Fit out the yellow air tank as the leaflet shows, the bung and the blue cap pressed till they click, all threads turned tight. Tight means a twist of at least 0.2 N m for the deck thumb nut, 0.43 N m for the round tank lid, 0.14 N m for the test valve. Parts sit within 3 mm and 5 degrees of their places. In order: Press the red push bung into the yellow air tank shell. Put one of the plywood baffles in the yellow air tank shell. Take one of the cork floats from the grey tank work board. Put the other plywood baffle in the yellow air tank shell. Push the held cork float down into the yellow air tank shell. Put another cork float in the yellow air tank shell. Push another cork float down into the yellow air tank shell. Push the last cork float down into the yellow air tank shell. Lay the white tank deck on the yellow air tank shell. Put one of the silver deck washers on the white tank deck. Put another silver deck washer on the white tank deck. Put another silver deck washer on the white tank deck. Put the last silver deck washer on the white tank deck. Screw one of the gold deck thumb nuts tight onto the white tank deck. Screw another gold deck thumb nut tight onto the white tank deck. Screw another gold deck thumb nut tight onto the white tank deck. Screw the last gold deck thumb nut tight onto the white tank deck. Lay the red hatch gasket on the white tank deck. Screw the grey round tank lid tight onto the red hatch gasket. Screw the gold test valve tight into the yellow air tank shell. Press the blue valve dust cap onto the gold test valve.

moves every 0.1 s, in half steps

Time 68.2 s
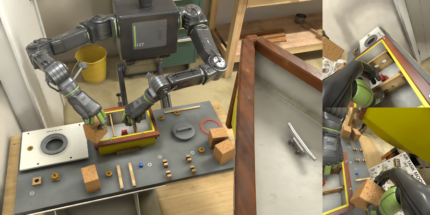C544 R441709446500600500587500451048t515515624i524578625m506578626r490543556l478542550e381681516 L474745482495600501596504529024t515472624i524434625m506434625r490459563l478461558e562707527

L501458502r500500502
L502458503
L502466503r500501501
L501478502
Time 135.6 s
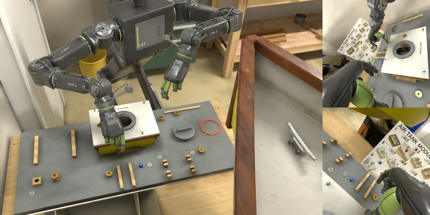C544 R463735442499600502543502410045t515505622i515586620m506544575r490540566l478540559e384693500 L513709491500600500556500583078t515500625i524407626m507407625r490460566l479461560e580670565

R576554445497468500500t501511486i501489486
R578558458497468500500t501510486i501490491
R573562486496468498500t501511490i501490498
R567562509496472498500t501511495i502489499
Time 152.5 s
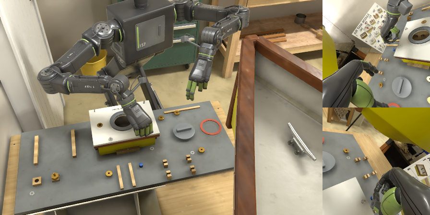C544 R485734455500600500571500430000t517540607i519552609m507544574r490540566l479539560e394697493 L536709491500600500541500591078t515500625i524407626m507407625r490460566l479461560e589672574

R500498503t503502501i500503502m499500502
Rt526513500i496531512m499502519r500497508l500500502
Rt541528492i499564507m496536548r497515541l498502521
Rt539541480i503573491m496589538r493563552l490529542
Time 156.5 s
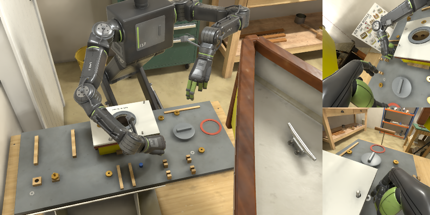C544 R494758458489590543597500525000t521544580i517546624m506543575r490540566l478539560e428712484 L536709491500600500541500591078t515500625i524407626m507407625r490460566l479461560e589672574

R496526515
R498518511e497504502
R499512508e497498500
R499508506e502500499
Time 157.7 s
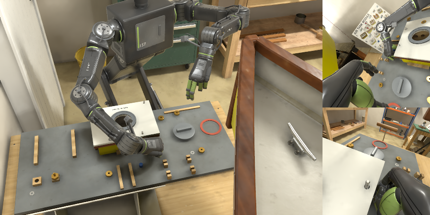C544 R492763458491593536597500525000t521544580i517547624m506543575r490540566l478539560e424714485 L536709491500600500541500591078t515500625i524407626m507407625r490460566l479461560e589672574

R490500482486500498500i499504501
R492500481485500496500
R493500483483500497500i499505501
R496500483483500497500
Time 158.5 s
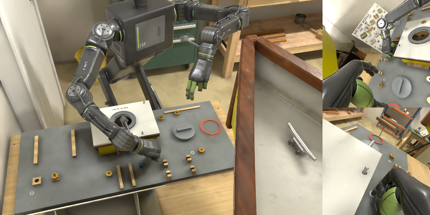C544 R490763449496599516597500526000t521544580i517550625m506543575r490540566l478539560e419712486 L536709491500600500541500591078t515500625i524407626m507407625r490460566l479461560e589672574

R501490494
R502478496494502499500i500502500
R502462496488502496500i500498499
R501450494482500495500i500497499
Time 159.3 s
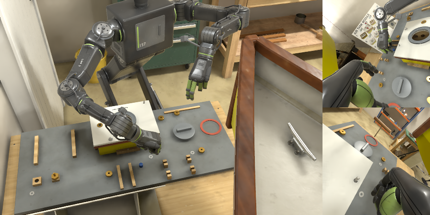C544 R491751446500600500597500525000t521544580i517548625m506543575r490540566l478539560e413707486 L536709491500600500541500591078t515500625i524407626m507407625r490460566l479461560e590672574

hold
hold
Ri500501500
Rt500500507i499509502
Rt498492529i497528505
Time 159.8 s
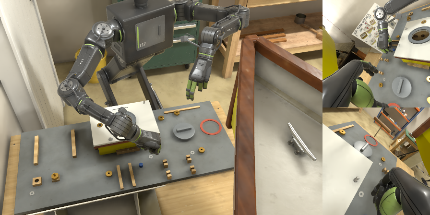C544 R491751446500600500597500525000t521544582i517550625m506543575r490540566l478539560e413707486 L536709491500600500541500591078t515500625i524407626m507407625r490460566l479461560e589672574

Rt496468542i498541503
Rt495450533i499545497l501500500
Rt497456513
Rt499477500i500515496
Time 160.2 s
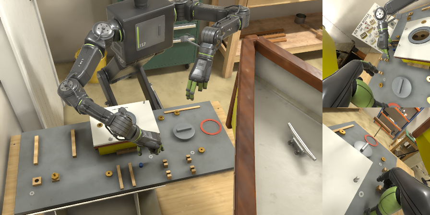C544 R491751446500600500597500525059t516499625i515601625m506543575r490540566l478539560e413707486 L536709491500600500541500591078t515500625i524407626m507407625r490460566l479461560e589672574

Rt500489497
hold
hold
R500498503t499501501i500499501
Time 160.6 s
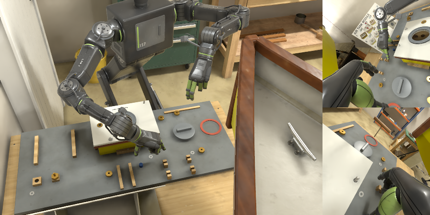C544 R491751446500600500597500525071t515488623i515603624m506543575r490540566l479539560e413707486 L536709491500600500541500591078t515500625i524407626m507407625r490460566l479461560e589672574

R498508504498506501500t499516501i500488501
R495518503498514501500t500518498
R497516502500520500500t500514496i500488495
R498510501500522500500t500509490i500489487
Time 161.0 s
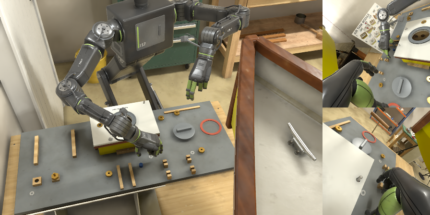C544 R491754446500600500599500516046t515506622i515589624m506543575r490540566l479539560e411708487 L536709491500600500541500591078t515500625i524407626m507407625r490460566l479461560e589672574

R498512504500516500500t501510485i501488483
R495518503500508500500t501511487i501490488
R498512504t501512493i501490495
Rt501510498i501490499
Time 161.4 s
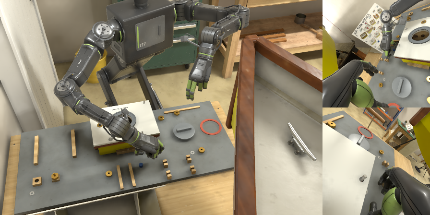C544 R490758446500600500600500508025t516519607i516574608m506543575r490540566l479539560e409709488 L536709491500600500541500591078t515500625i524407626m507407625r490460566l479461560e589672574

R501498502500500500500t500504499i500499499
Rt500502499i500499499m500500498r500500498l500500498
Rt501504500i501495500m501500500r499500500l501500500
Rt500497500i500497500m501500500
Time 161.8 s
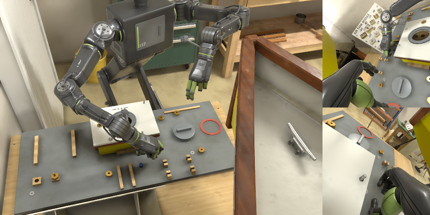C544 R490758446500600500600500508017t517525606i517570607m506543573r490540565l479539559e409709488 L536709491500600500541500591078t515500625i524407626m507407625r490460566l479461560e589672574

Rt500500499i501495499m500500498r500500498l500501498
Rt500503500i500498500m499500500r501500500l500500501
Rt500504501r500500501l500500501
Ri500501501
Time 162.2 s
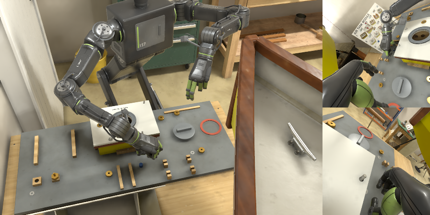C544 R490758446500600500600500508012t517527606i518565607m506543573r490540566l479539560e409709488 L536709491500600500541500591078t515500625i524407626m507407625r490460566l479461560e589672574

Rt500501499i500497499r500500499l500500499
Rt500500499i500499500r501500500l501500500
Rt501502499i501497499m500500499r500500499l500500499
Rt501501501i500501501m500500501r500500501l500500501
R503502508
R506516515
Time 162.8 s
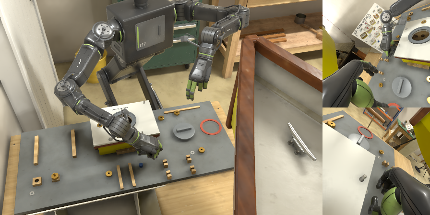C544 R490758446500600500600500508010t518529607i518565608m506543574r490540566l478539560e409709488 L536709491500600500541500591078t515500625i524407626m507407625r490460566l479461560e589672574

R506528520
R507534517
R506530513
R503524508
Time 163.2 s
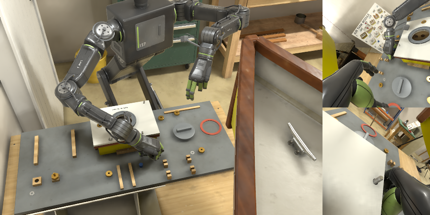C544 R492765449500600500600500508010t518529607i518565608m506543574r490540566l479539560e409712489 L536709491500600500541500591078t515500625i524407626m507407625r490460566l479461560e589672574

R500516503
R500510503
R501506502
R501502502500502500500
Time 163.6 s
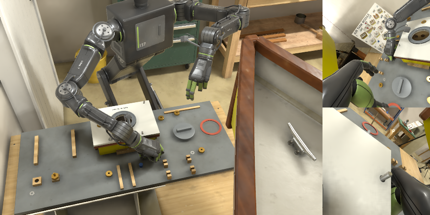C544 R492768449500600500600500508010t518529607i518565608m506543574r490540566l479539560e409713489 L536709491500600500541500591078t515500625i524407626m507407625r490460566l479461560e589672574

R500502503
R500502503500500500500
Rt499500499i499501500
hold
Rt500505500i500496501
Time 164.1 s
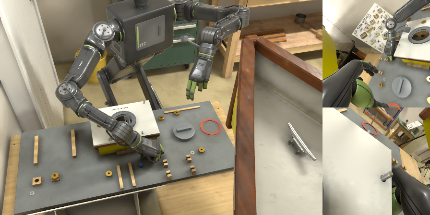C544 R492768449500600500600500508010t517529606i518565607m506543574r490540566l479539560e409713490 L536709491500600500541500591078t515500625i524407626m507407625r490460566l479461560e589672574

Rt500504501
R500500503i500496501
Rt500502500i500495500
Ri500495500
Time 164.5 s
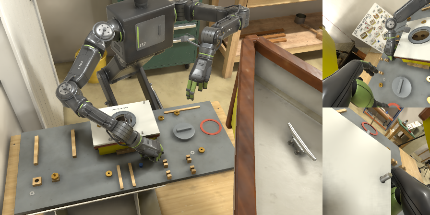C544 R492768449500600500600500508004t517533607i518561608m506543574r490540566l479539560e409713489 L536709491500600500541500591078t515500625i524407626m507407625r490460566l479461560e589672574

Rt500499499i500499499l500500499
R497500502t501501498i501497498m500500498r500500498l500500498
Rt501502498m500500497r500500497l501500497
Rt501504499i501496499m500500497r500500497
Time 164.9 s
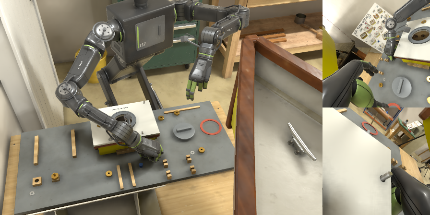C544 R492768449500600500600500508005t518532606i518560607m506543572r490540564l479539558e409713490 L536709491500600500541500591078t515500625i524407626m507407625r490460566l479461560e589672574

Rm500500497r500500497l501501497
Rm500500497r500500497
Rm500500497r500500497l500500498
Rm500500497r500500497l500500498
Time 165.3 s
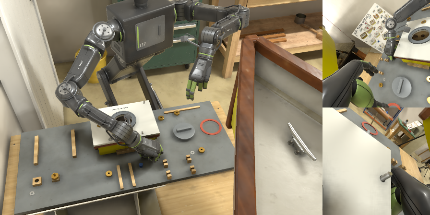C544 R492768449500600500600500508005t518532607i519560608m506543568r491540560l479540555e409713490 L536709491500600500541500591078t515500625i524407626m507407625r490460566l479461560e589672574

R500494503
R500482503m500500497r499501498l500501498
R500464503
R501444504
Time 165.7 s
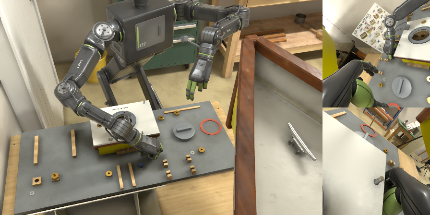C544 R491763449500600500600500508004t518532607i519560608m506543565r490541558l479541553e408712489 L536709491500600500541500591078t515500625i524407626m507407625r490460566l479461560e589672574

R497426507t500504498i500496498m500501499r500501499l500501499
R497408507500502500500
R496412508500514500500
R497434507500530500500t500502499i501497499m500500501r500501500l500500501
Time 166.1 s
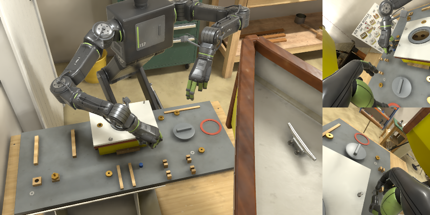C544 R491746450500600500600500500005t518532607i518560608m506544564r490542557l478541552e405706489 L536709491500600500541500591078t515500625i524407626m507407625r490460566l479461560e589672574

R496450508500544500500m500500502r500500501l501499502
R494450509500556500500m500500502r500500502
R492448513500562500500m500500502
R485452520502564499500
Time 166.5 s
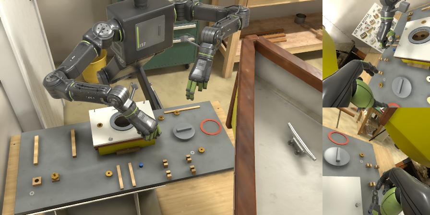C544 R489735452500600500591500459005t518532607i519560608m506544567r490542559l479541554e399701490 L536709491500600500541500591078t515500625i524407626m507407625r490460566l479461560e589672574

R478464528502562499500t500504498i500496498
R472482534500562500500i500495498m500500499r500500499
R472496537500558500500m500500498l500500499
R476506532500550500500
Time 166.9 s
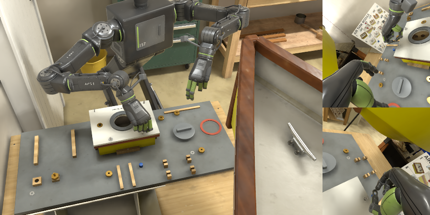C544 R483733459500600499565499424005t518532607i518560608m506544566r490542559l479541553e394698493 L536709491500600500541500591078t515500625i524407626m507407625r490460566l479461560e589672574

R479510526503540500500r500501499l500501499e491496504
R484512523503528500500
R487512519500518500500
R487514519
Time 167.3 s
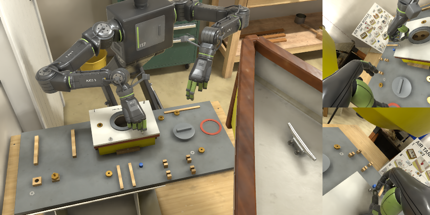C544 R479736463501600500550499413005t518532607i518560608m506544565r490542558l478541553e392698494 L536709491500600500541500591078t515500625i524407626m507407625r490460566l479461560e589672574

R490510517t500503499i501497498l500499500
R496502508501500502500m500500501r500499501l500499501
Rm500500502r500499502
R502498503l501500502
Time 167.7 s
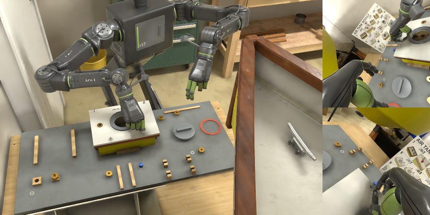C544 R478737464500600500549500413005t518532607i518560608m506544567r490541559l478540554e390698495 L536709491500600500541500591078t515500625i524407626m507407625r490460566l479461560e589672574

hold
R504498499
R511500492
R516502489
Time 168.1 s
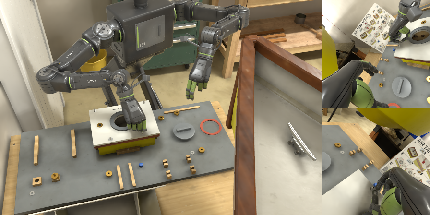C544 R480737463500600500550500413005t518532607i518560608m506544567r490542560l479541555e392698495 L536709491500600500541500591078t515500625i524407626m507407625r490460566l479461560e589672574

R517504486
R516504489
R510506493
R504506499
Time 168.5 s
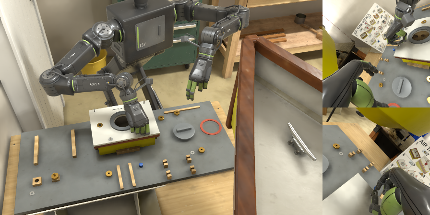C544 R483739460500600500550500413005t518532607i518560608m506544567r490542560l479541555e395700493 L536709491500600500541500591078t515500625i524407626m507407625r490460566l479461560e589672574

R501506502
R500504503
R500504503
R500504503
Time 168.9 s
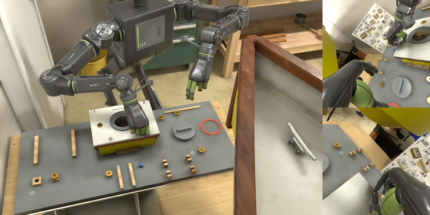C544 R482740460500600500550500413005t518532607i518560608m506544567r490542560l479541555e395700493 L536709491500600500541500591078t515500625i524407626m507407625r490460566l479461560e589672574

hold
hold
hold
R502502503
R502506503
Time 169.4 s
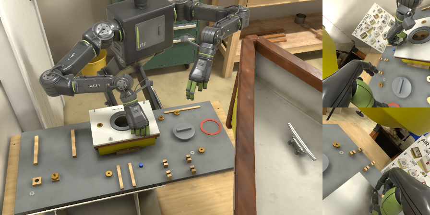C544 R483741460500600500549500413005t517532607i518560608m506544567r490542560l479541555e395701493 L536709491500600500541500591078t515500625i524407626m507407625r490460566l479461560e589672574

R501508502
R501508502t500502499m500500501
Rt500501500i500499500m500500501
Rt500499500i500501500m500500499
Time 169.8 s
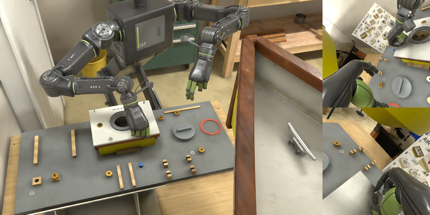C544 R483743460500600500550500413005t517532607i518560608m506544568r490542560l479541555e395701493 L536709491500600500541500591078t515500625i524407626m507407625r490460566l479461560e589672574

Rt500496501i500504500m500500499
Rt500496500i500505500
R500498503i499504500m500500503r500500502l500500502
Rt500500499m500500505r500498503
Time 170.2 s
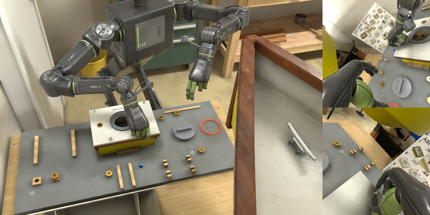C544 R483743460500600500550500413011t517528607i518565608m506544569r490541561l479541556e395701493 L536709491500600500541500591078t515500625i524407626m507407625r490460566l479461560e589672574

Rm500500505r500498503
R500496503m500500504r500499503l500500502
R500484503
R501472504r500500502
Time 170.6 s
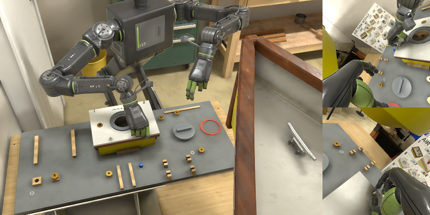C544 R482741460500600500549500413011t517529607i518565608m506544573r490540565l479541558e395701493 L536709491500600500541500591078t515500625i524407626m507407625r490460566l479461560e589672574

R502466503m500500501l500499501
R501466502
R500476503r500501501
R500490503l500499501
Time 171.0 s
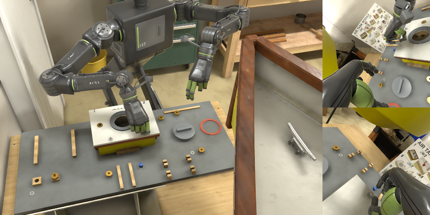C544 R483736460500600500549500413011t517529607i518565608m506544574r490540566l478540559e395700492 L536709491500600500541500591078t515500625i524407626m507407625r490460566l479461560e589672574

hold
hold
R477498492498508501500
R448498478498518501500
R422498464499530498500
